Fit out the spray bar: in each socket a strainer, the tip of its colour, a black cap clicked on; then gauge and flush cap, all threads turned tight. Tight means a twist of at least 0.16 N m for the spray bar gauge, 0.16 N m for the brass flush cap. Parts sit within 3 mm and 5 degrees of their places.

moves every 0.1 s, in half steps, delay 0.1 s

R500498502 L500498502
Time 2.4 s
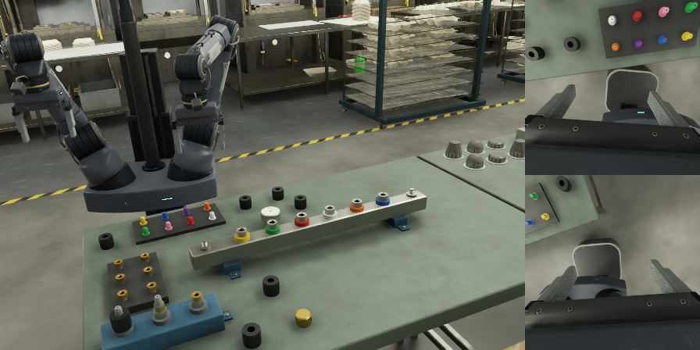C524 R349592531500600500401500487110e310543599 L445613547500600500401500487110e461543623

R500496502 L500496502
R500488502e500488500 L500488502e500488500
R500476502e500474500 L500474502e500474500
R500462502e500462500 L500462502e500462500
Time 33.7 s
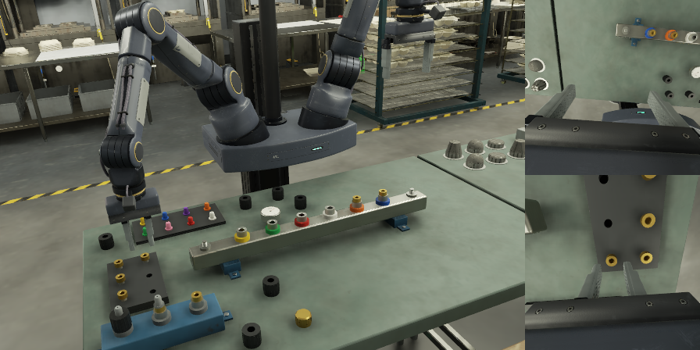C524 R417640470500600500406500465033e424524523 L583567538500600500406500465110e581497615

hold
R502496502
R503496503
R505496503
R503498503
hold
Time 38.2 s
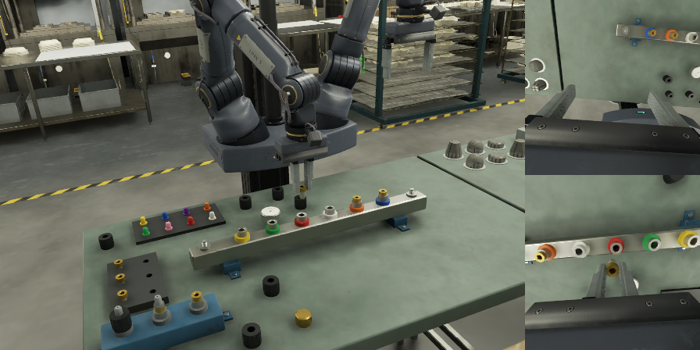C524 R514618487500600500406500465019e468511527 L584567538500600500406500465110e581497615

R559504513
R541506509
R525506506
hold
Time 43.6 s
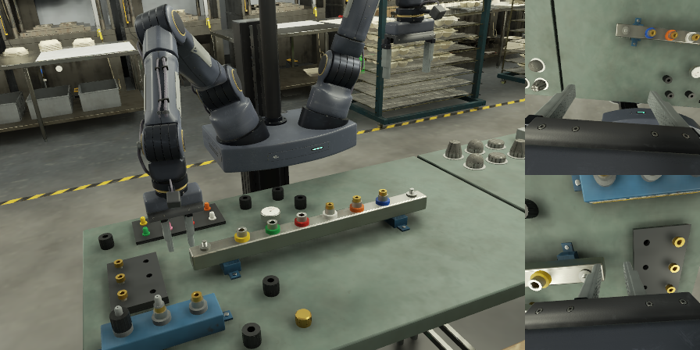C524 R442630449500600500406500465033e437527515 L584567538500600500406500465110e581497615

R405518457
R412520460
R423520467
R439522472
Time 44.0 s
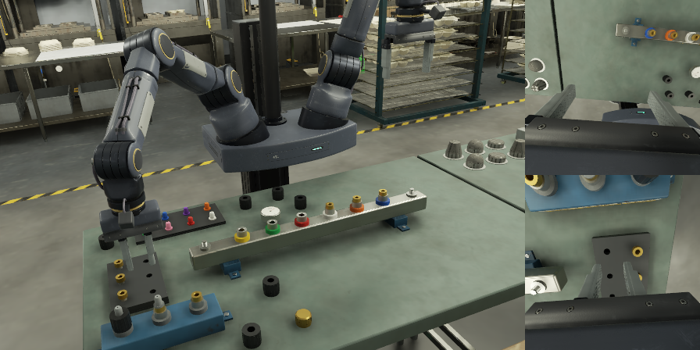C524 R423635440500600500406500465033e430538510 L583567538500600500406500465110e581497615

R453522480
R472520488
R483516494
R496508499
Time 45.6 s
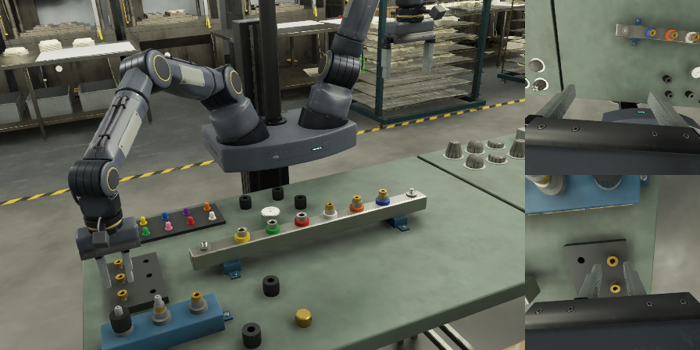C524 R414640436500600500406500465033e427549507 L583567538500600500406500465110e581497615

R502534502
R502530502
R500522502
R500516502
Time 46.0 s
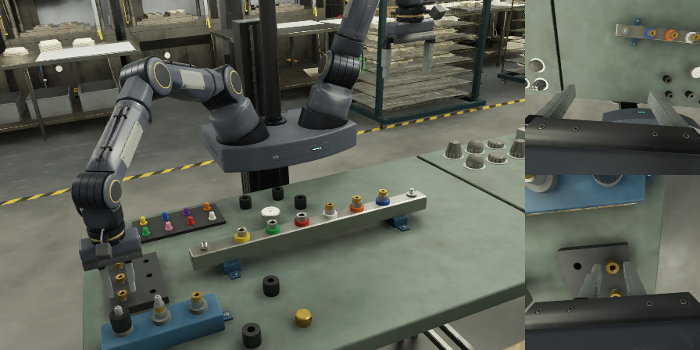C524 R414647436500600500406500465033e427552505 L583567538500600500406500465110e581497615

hold
R502500502
hold
R502498502500500500478
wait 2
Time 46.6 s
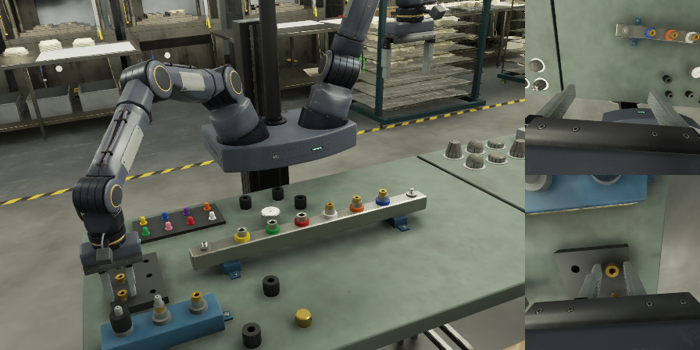C524 R414648436500600500406500465033e426554505 L583567538500600500406500465110e581497615

hold
hold
hold
R502488502
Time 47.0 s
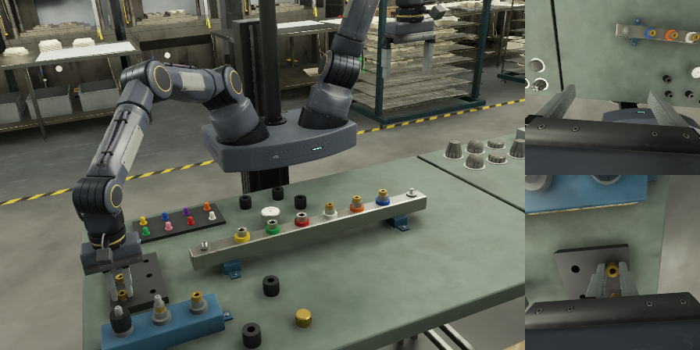C524 R414649436500600500406500465019e427554505 L583567538500600500406500465110e581497615

R502472502
R507450506
R518430510
R538424521
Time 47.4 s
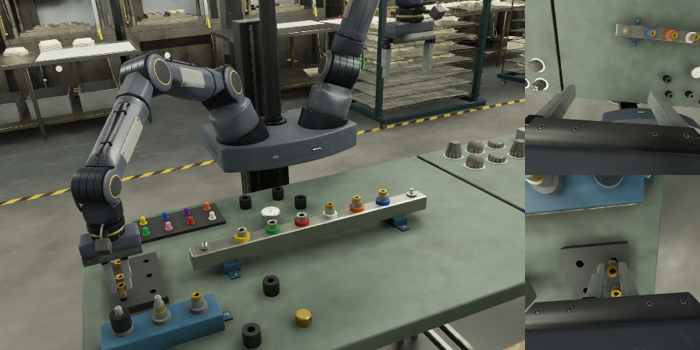C524 R415642436500600500406500465019e427551506 L583567538500600500406500465110e581497615

R563430532
R579440542
R588450546
R592462549e524442530
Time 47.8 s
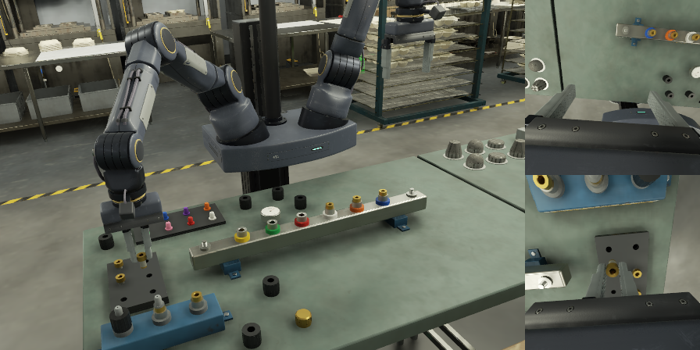C524 R428628443500600500406500465019e431535512 L584567538500600500406500465110e581497615

R594470549
R596474550
R598476550
R598480550
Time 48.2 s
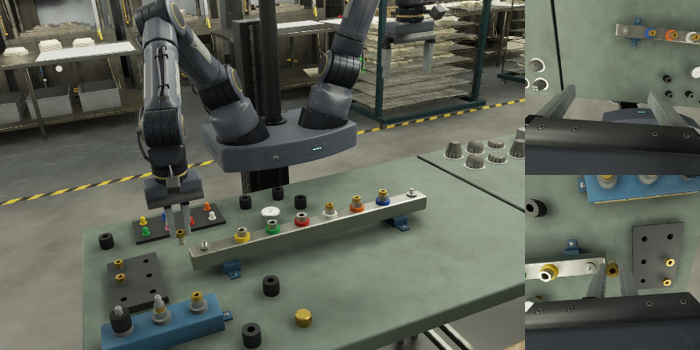C524 R446623451500600500406500465019e437523518 L583567538500600500406500465110e581497615

R598484550
R600486550
R600488550
R598490550
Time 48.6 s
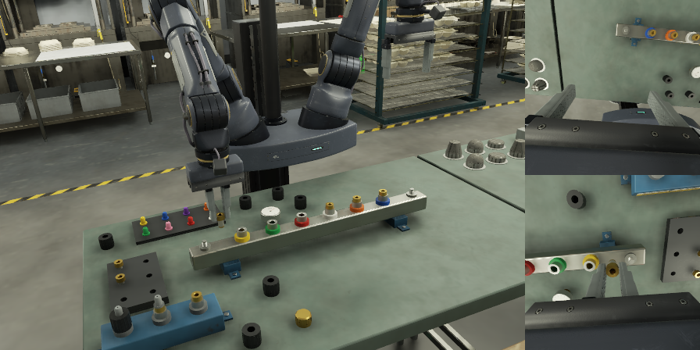C524 R468620462500600500406500465019e444516522 L584567538500600500406500465110e581497615

R598492550
R598494550
R598496550
R592498547
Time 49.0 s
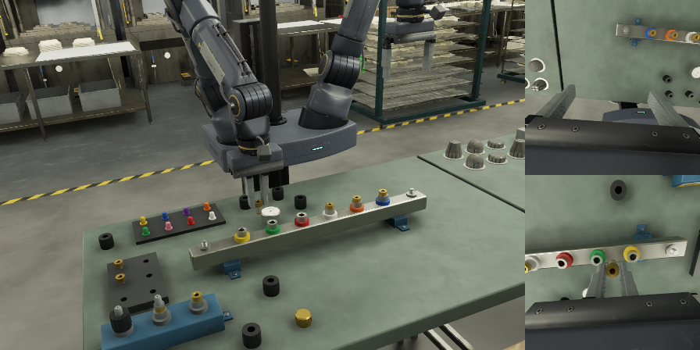C524 R489618472500600500406500465019e452513524 L584567538500600500406500465110e581497615

R583500543
R573502539
R559502531
R542504524
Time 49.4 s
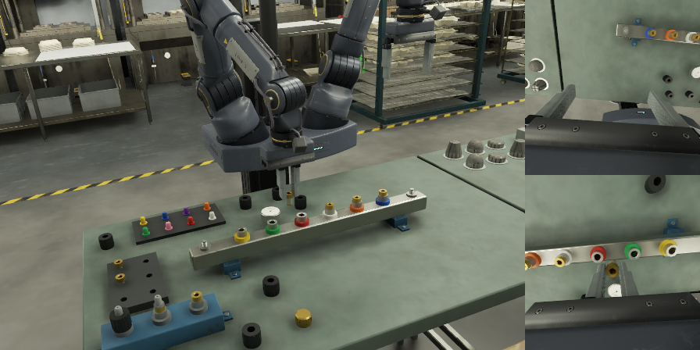C524 R505619480500600500406500465019e461512525 L584567538500600500406500465110e581497615

R527506516
R516504510
hold
hold
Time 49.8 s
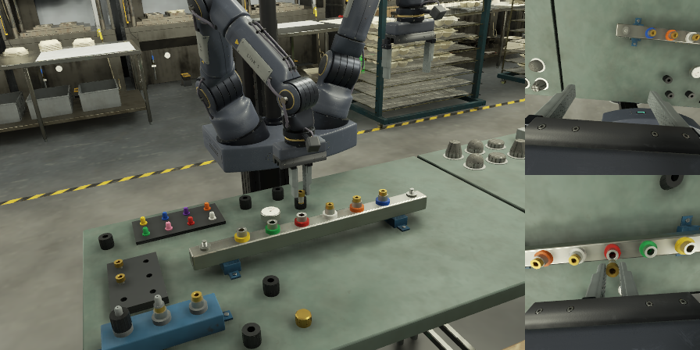C524 R511620483500600500406500465019e466513525 L584567538500600500406500465110e581497615

hold
hold
hold
R496500501
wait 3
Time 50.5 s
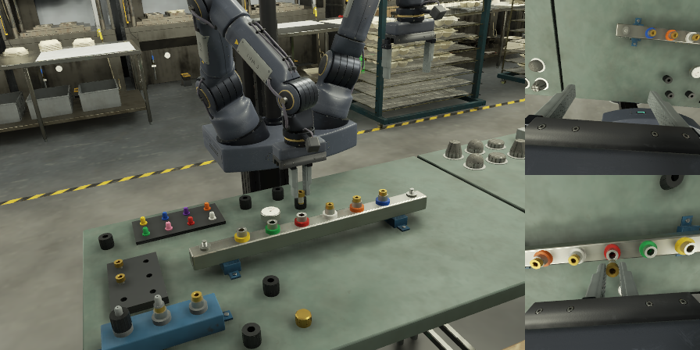C524 R511620483500600500406500465019e465513525 L584567538500600500406500465110e581497615

R500514500
R500528500
R500534500
R500530502
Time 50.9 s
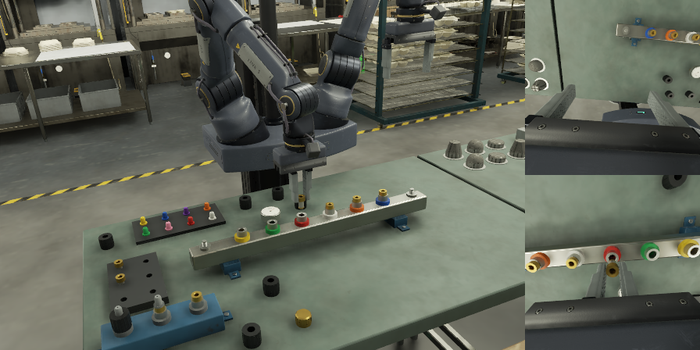C524 R511624483500600500406500465019e466514524 L584567538500600500406500465110e581497615

R500526502498500500500
R498524502
R498522502
R498520502
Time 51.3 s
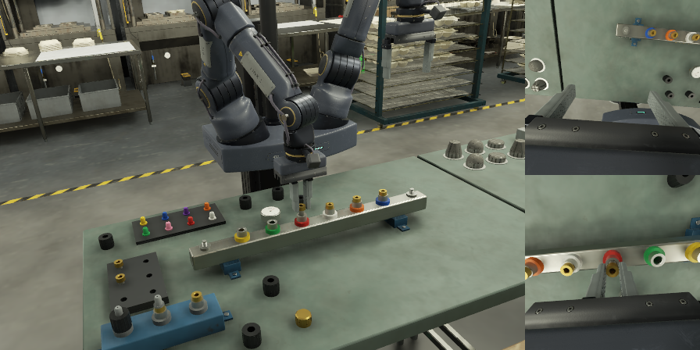C524 R511629483500600500406500465019e468516521 L584567538500600500406500465110e581497615

R500514502
R500508502
hold
hold
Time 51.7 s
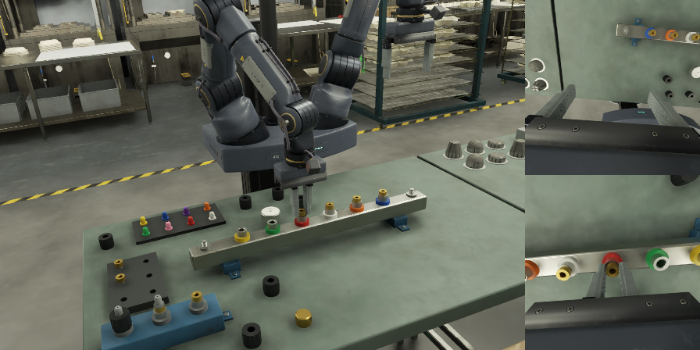C524 R511632483500600500406500465019e470518520 L584567538500600500406500465110e581497615

hold
R500500502500500500514
hold
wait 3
R498498502
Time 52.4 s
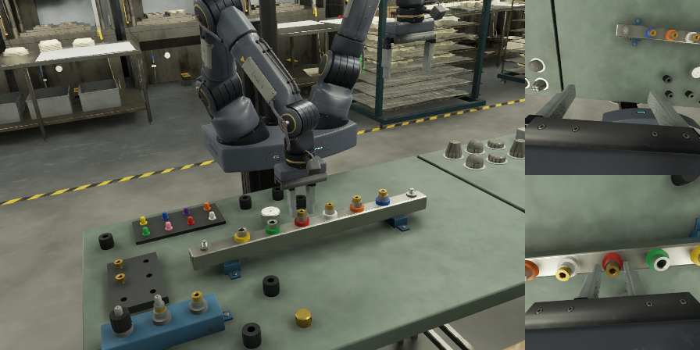C524 R511633483500600500406500465033e470518520 L584567538500600500406500465110e581497615

R498488502
R498472502
R480462496
R450466485e455486509
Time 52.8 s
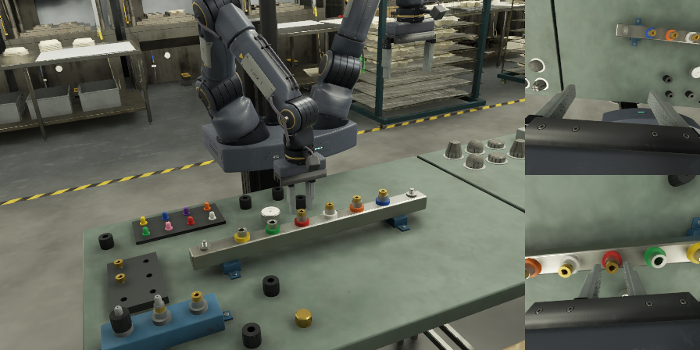C524 R511630483500600500406500465033e469517521 L584567538500600500406500465110e581497615

R416476473
R399488468
R391494466
R389500465
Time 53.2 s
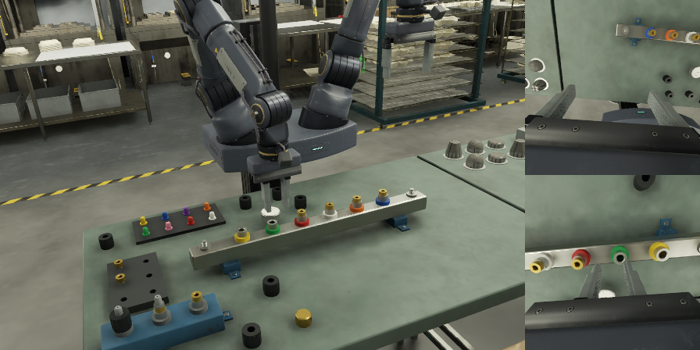C524 R496625478500600500406500465033e458514523 L584567538500600500406500465110e581497615

R389502465
R389504465
R390506468
R390506468
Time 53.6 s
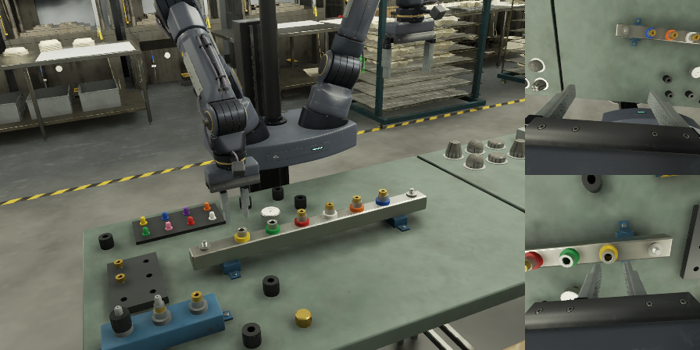C524 R471626470500600500406500465033e447515523 L584567538500600500406500465110e581497615

R389508465
R391510466
R393514466
R389514465
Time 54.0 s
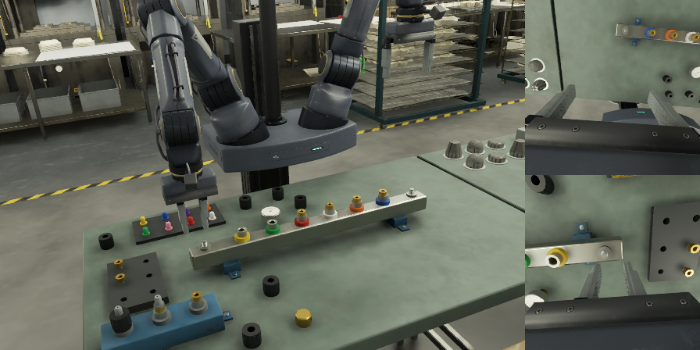C524 R448628463500600500406500465033e437518522 L584567538500600500406500465110e581497615

R391516466
R393518466
R400522470
R408522472
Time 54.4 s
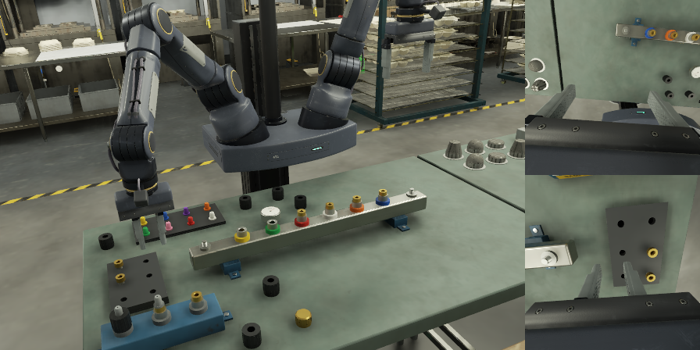C524 R426632455500600500406500465033e429526519 L584567538500600500406500465110e581497615

R425522477
R442524483
R461524489
R477520495
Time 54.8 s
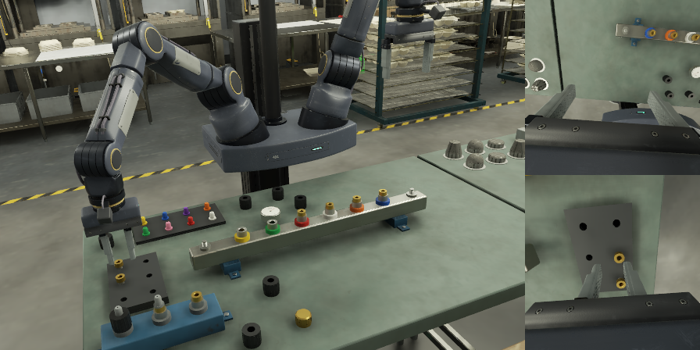C524 R411637451500600500406500465033e423535516 L583567538500600500406500465110e581497615

R490512498
R498506502
hold
hold
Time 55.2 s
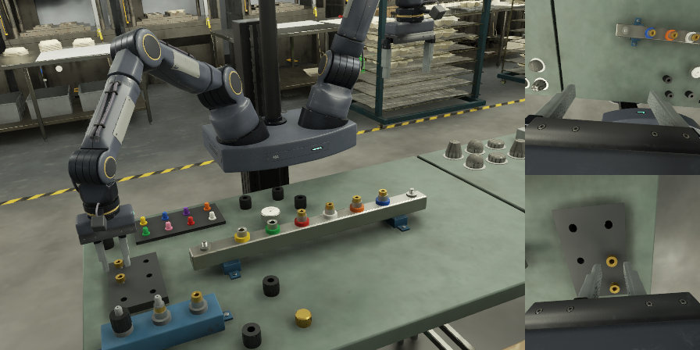C524 R409640450500600499406500465033e421538514 L583567538500600500406500465110e581497615

hold
hold
hold
R504496501
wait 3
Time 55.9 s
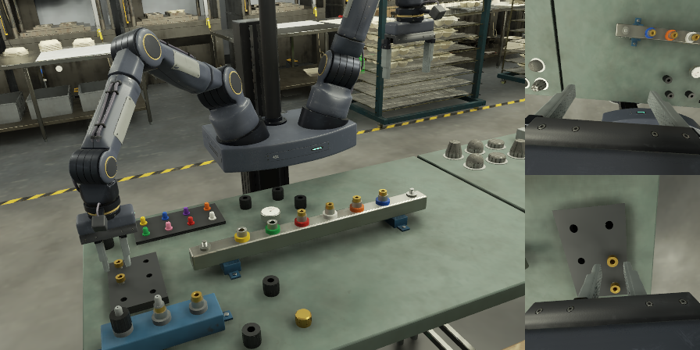C524 R409640450500600499406500465033e422538514 L583567538500600500406500465110e581497615

R499512504
R499526504502500500500
R501534504
R502532502
R500522502
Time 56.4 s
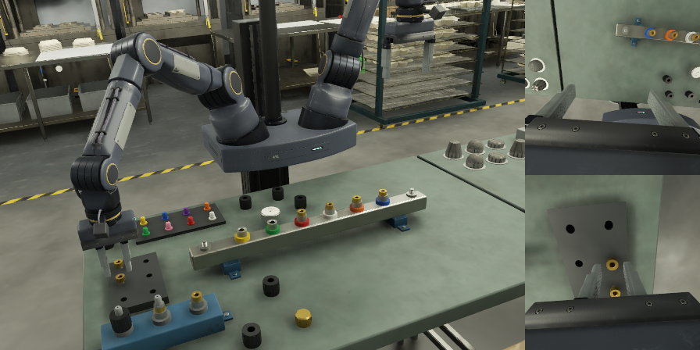C524 R409644450500600500406500465033e421541513 L583567538500600500406500465110e581497615

R500514502
R500506502
hold
hold
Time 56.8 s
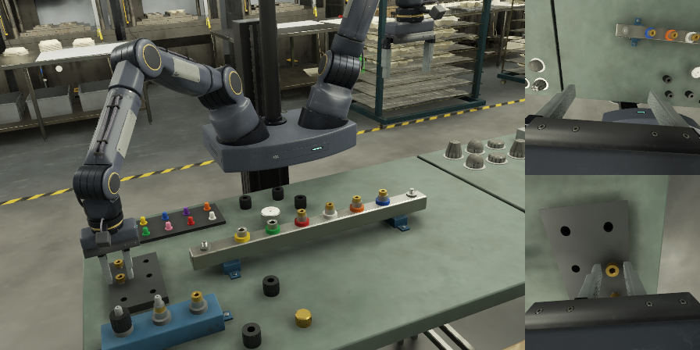C524 R409648450500600500406500465033e421543512 L583567538500600500406500465110e581497615

R502498502500500500478
hold
hold
hold
hold
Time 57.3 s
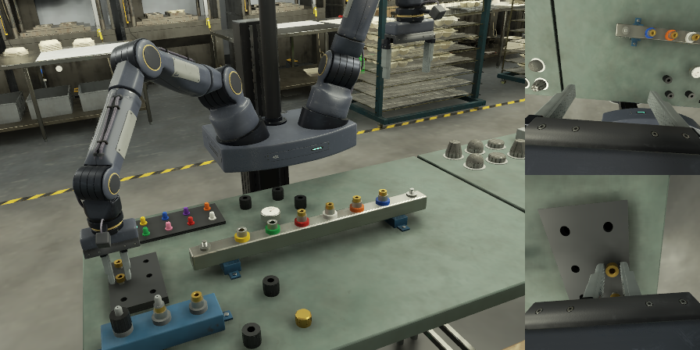C524 R409648450500600500406500465023e421543512 L583567538500600500406500465110e581497615

hold
R502494502
R502478502
R503460503
R513436505
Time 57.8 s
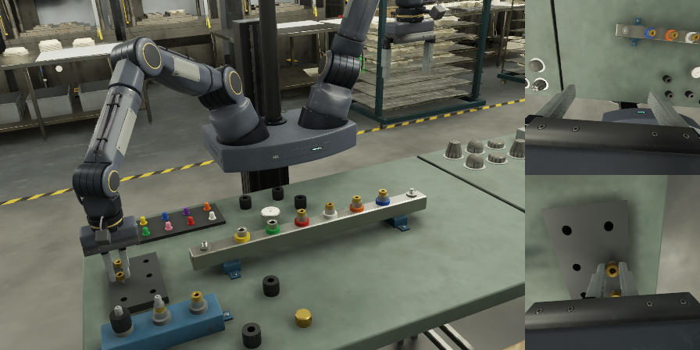C524 R409646450500600500406500465019e421542512 L583567538500600500406500465110e581497615

R528422510e509448526
R555418520
R578428527
R596442531
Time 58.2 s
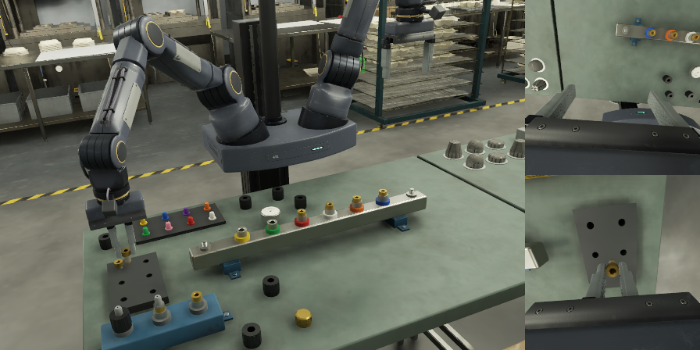C524 R417631452500600500406500465019e423532517 L583567538500600500406500465110e581497615

R603454535
R607464536
R607470536
R609476536
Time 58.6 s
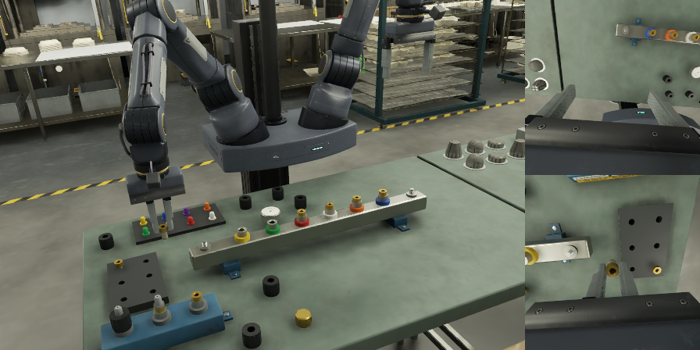C524 R438623459500600500406500465019e431520523 L584567538500600500406500465110e581497615

R608482538
R610484538
R609488536
R609490536
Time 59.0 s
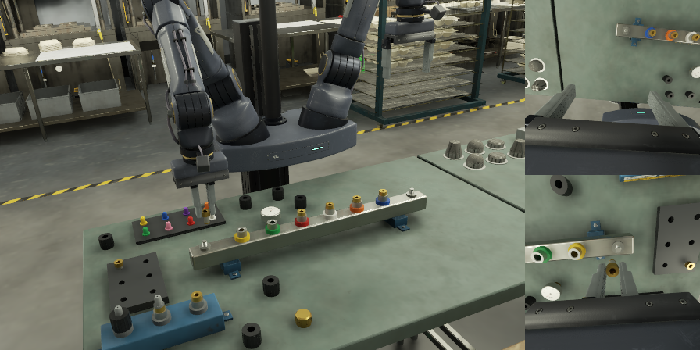C524 R460619466500600500406500465019e439514526 L584567538500600500406500465110e581497615

R611494537
R601496534
R588500529
R572502526
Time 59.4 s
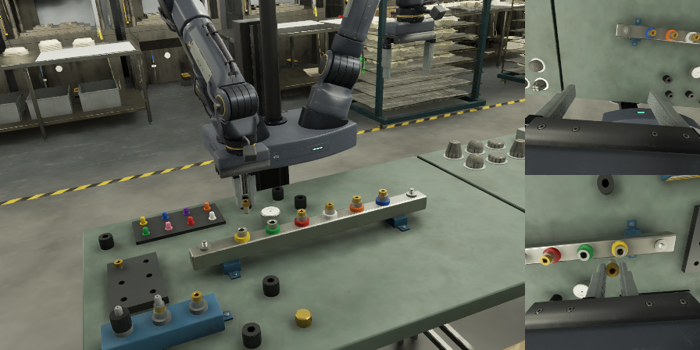C524 R482618473500600500406500465019e448512526 L584567538500600500406500465110e581497615

R555504520498500500500
R538504514
R525506509
hold
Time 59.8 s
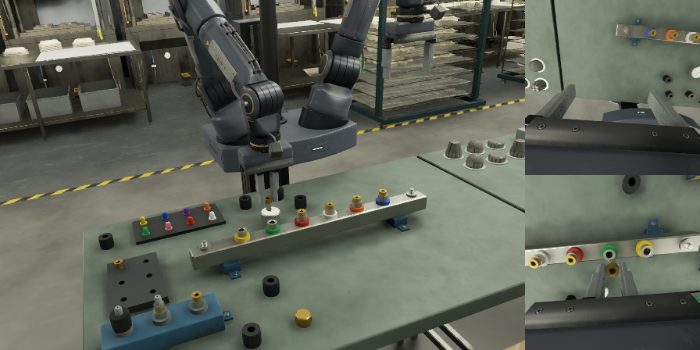C524 R492619476500600500406500465019e455512525 L584567538500600500406500465110e581497615

hold
R500498502
R500498502
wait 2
R498500502
R496500501
hold
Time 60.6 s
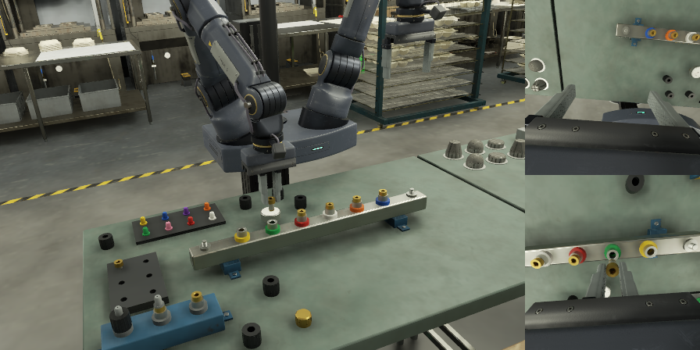C524 R493620477500600500406500465019e455512525 L584567538500600500406500465110e581497615

hold
hold
R502514500
R502530500e502518480
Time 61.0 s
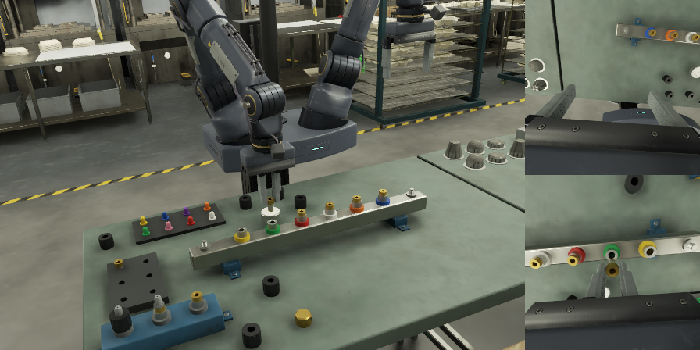C524 R493620476500600500406500465019e455512525 L584567538500600500406500465110e581497615

R500534500
R500530502
R502526502
R500526502
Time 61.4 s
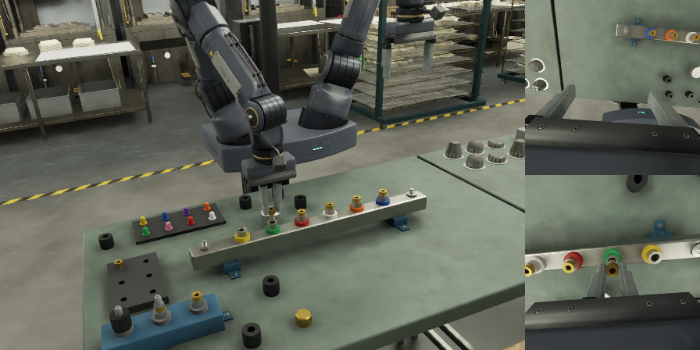C524 R493627476500600500406500465019e456515521 L584567538500600500406500465110e581497615

R500522502
R500520502
R500512502
R498508502
